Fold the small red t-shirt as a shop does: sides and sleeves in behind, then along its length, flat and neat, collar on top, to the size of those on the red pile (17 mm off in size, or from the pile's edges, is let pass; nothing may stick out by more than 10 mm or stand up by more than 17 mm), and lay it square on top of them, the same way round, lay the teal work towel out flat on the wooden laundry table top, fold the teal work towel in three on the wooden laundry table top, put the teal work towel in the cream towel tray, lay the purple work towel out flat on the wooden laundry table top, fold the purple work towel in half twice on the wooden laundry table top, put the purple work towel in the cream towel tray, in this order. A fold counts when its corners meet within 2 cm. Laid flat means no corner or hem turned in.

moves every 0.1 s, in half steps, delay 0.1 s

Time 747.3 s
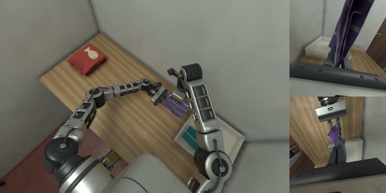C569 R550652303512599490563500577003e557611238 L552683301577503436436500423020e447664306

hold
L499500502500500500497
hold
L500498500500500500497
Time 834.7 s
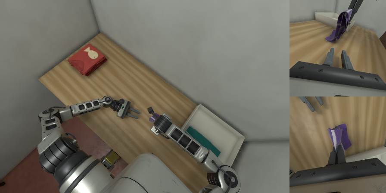C569 R532695279511598514562482576004e579636222 L503714295590528468467500406024e394672281

R481526476501500498500
R478526477502500496500
R480528478504500497500
R481528476
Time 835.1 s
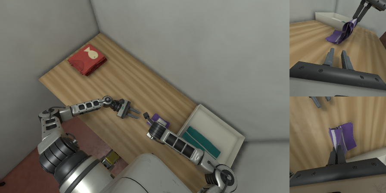C569 R528700274513598516562480576004e578639222 L503714295590528468467500406024e394672281

R483528477
R483528477
R482528479
R482528479496500503500
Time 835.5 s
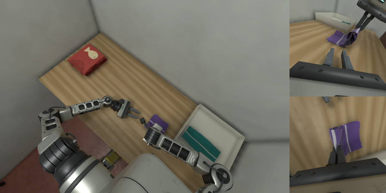C569 R524707269513598517562479575004e577643222 L503714295590528468467500406024e394672281

R485526481494500503500
R486526484493500505500
R488526485495500506500
R490522488494500508500
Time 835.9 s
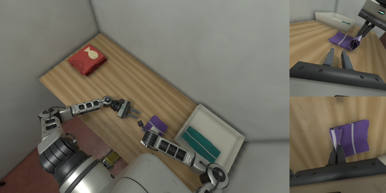C569 R520713265510599512563484576004e576647221 L503714295590528468467500406024e394672281

R492520489492500507500
R493518492492500507500
R494516495492500507500
R497508496
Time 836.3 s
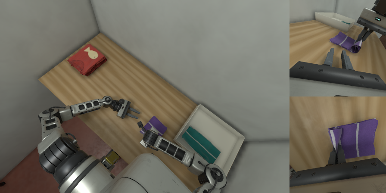C569 R519717263505600507564492577004e576650220 L503714295590528468467500406024e394672281

hold
hold
hold
R501506498497500501500
R499510497496500503521
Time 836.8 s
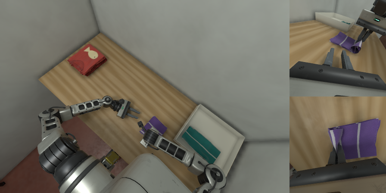C569 R519718262503600506564494577004e576650220 L503714295590528468467500406024e394672281

R495510493496500503500
R493506487497500501531
R489500487
R487498486500500500504
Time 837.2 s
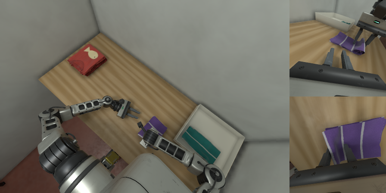C569 R517719261502600503564496577040e575651220 L503714295590528468467500406024e394672281

R489498487
R492498489
R495496493
R497492496
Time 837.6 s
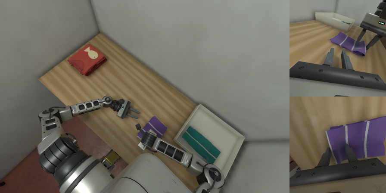C569 R515719258502600503564496577044e575652220 L503713295590528468467500406024e394672281

R500484500
R500476500
R499470502
R500466500
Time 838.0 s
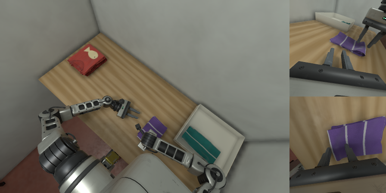C569 R515715258502600503564496577044e575650220 L503714295590528468467500406024e394672281

R500462500
R502462501
R500476500
hold
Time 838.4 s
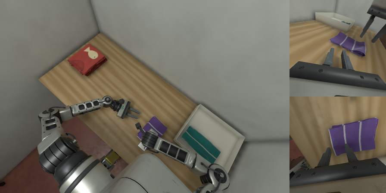C569 R515707258502600504564496577044e576647221 L503714295590528468467500406024e394672281

R500500500
hold
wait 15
L505496503500498504500
L511492506497496510500
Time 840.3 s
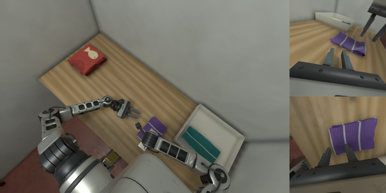C569 R515707258502600503564496577044e577646221 L503714295590528468467500406024e394672281

L514488507495494513500
L514488507494494515500
L516486508495492518500
L519486508495492518497
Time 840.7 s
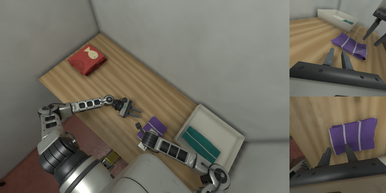C569 R515707258502600503564496577044e577646221 L506711296589535470470494405024e395668285

L520486508494492520500
L523486508493490521500
L524484506492490523500
L524484506492490523500e527470539
